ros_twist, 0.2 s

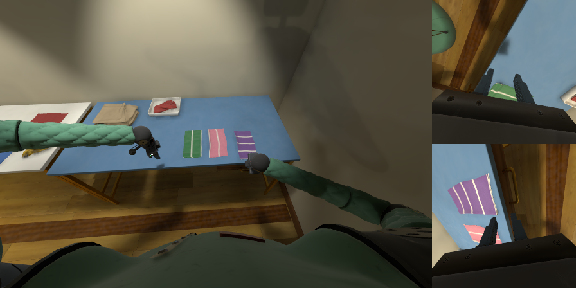R 573 -237 895, 49 -1 -87, -87 1 -49, 30. L 636 313 959, 17 0 -99, 93 33 16, 44. Base. Camera 138 -4 1668, 61 -4 -79, -6 -100 0

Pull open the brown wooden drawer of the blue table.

right_twist: {linear: {x: -0.050, y: -0.050, z: -0.139}, angular: {x: 0.01, y: -0.44, z: 0.04}}
right_gripper: {position: 0.030}
left_twist: {linear: {x: -0.002, y: -0.001, z: 0.002}, angular: {x: 0.00, y: 0.00, z: 0.00}}
left_gripper: {position: 0.044}
cmd_vel: {linear: {x: 0.000, y: 0.000}, angular: {z: 0.00}}
